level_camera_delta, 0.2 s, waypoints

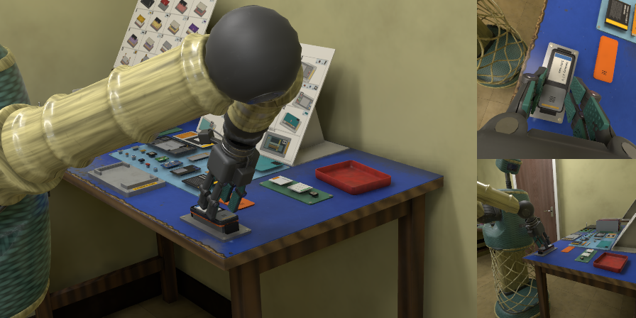R -73 585 1471, -29 87 40, 80 0 60, 42. Base. Camera 645, -2 32 95, 100 6 0

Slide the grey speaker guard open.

R500495500500500500493 B501500500
